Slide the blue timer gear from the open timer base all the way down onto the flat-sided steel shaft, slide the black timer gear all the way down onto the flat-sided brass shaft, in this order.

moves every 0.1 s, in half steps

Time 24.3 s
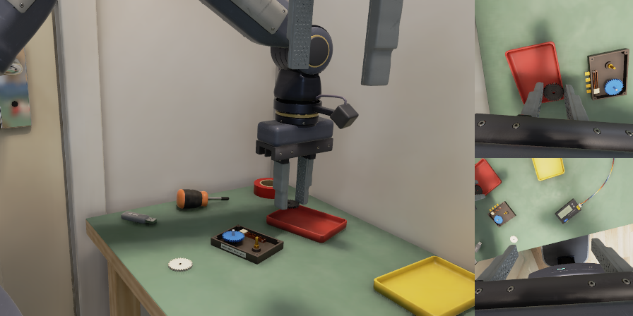C517 R517511361500600500540500408110e485451289 L517568422500600500422500437031e458465396

L469498452500418500500
L469498452502418501500
L469500452502420501500
L470504450500420500500
L471508453500422500500
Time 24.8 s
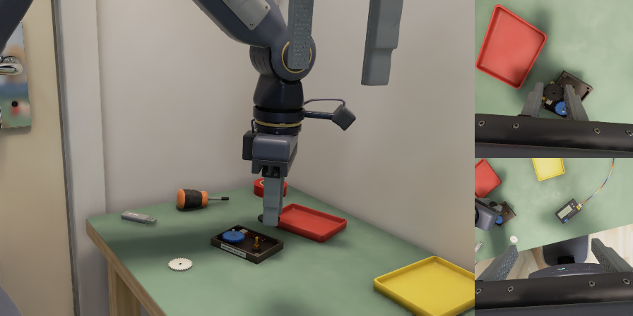C517 R517511361500600500540500408110e485451289 L508569410500600501485501401031e456458386

L473512457499426502500
L480510467499446502500
L487508478500464500500
L493502490500482500500
hold
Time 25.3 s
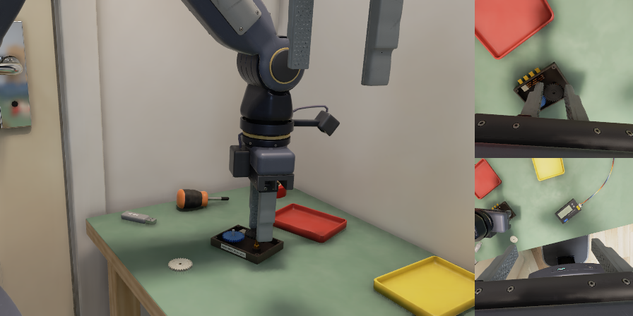C517 R517511361500600500540500408110e485451289 L505571404499600500522501402031e456455380

L498498499
hold
L500498497501500498490
L500500497501498498500
L501502496
L500504497500498500500
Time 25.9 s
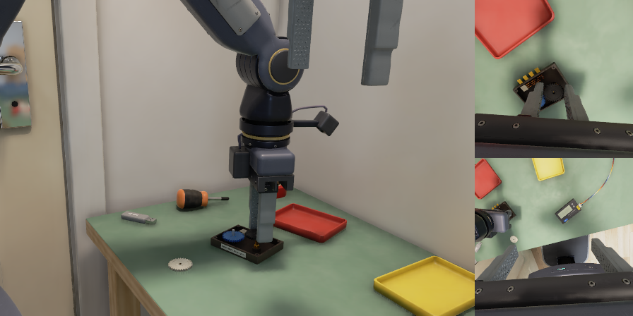C517 R517511361500600500540500408110e485451289 L505571403499600501523501403031e456455380

hold
L498500499
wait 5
L498500499
L498502499
L500506497
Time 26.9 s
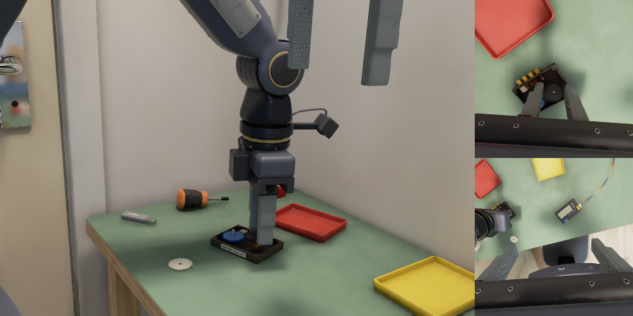C517 R517511361500600500540500408110e485451289 L505572403499600501523501403031e457456380

L500508497
L498508499
L498508499
L500506497
L500504497
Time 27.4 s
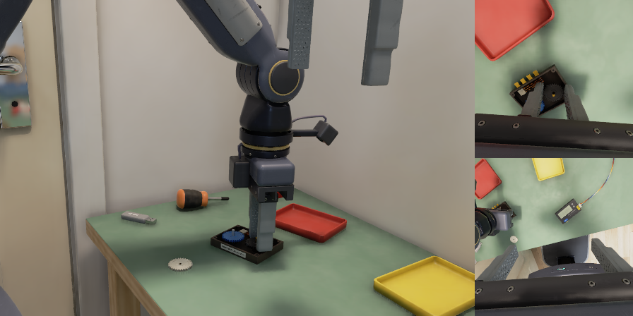C517 R517511361500600500540500408110e485451289 L505574403499600501523501403031e458457380

hold
hold
L498498499500500500505
L498498499500500500510
L498498499500500500506
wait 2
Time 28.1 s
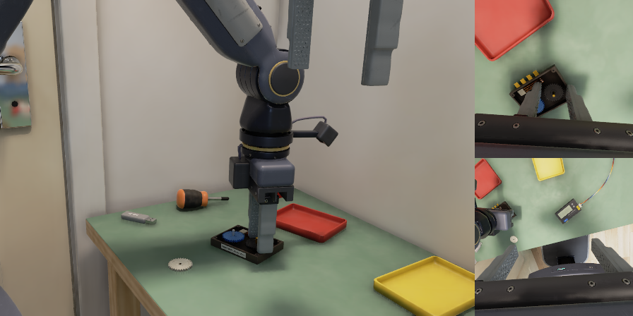C517 R517511361500600500540500408110e485451289 L505575403499600500523501403037e458457380

hold
hold
L500488497
L500476497500500500523
L498456499
L498440499
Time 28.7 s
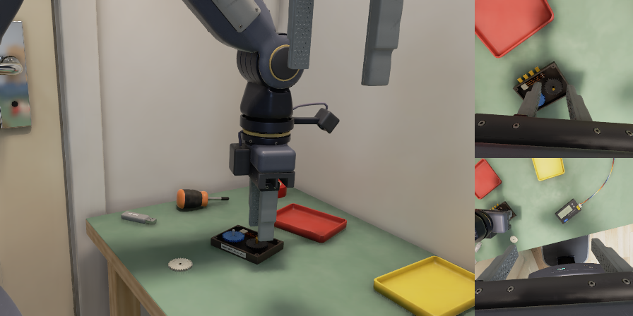C517 R517511361500600500540500408110e485451289 L505570403499600500523500403037e455455380

L498430499
L498432499
L498438499
L500450497
L500468497
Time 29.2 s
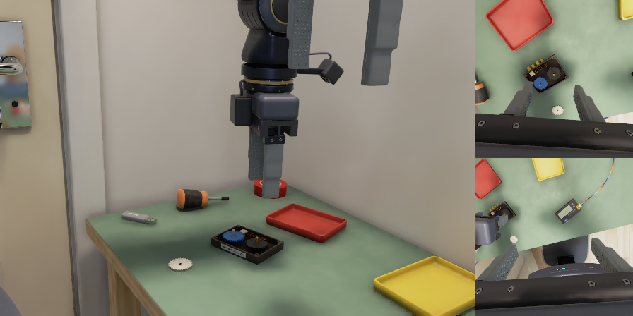C517 R517511361500600500540500408110e485451289 L505553403499600500523501403060e446450378

L500484497
hold
hold
hold
hold
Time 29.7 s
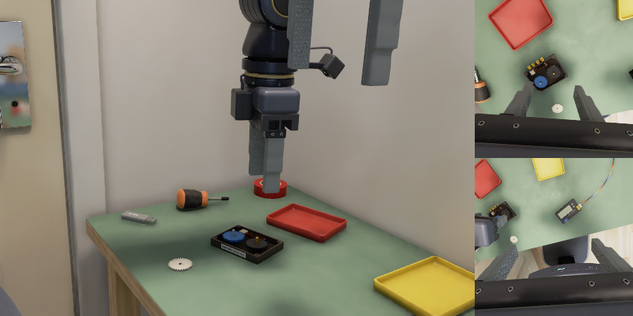C517 R517511361500600500540500408110e485451289 L505552403499600500523501403060e445450378

hold
hold
hold
hold
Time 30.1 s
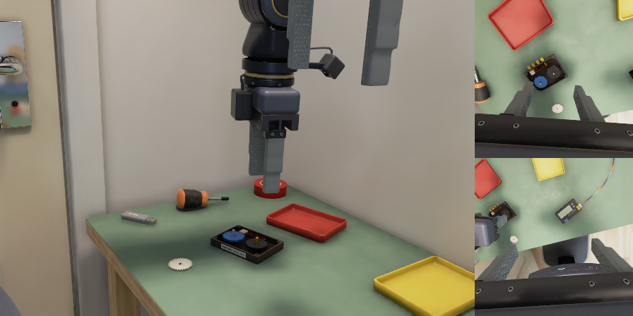C517 R517511361500600500540500408110e485451289 L505552403499600500523501403060e445450378

hold
L498498499
done
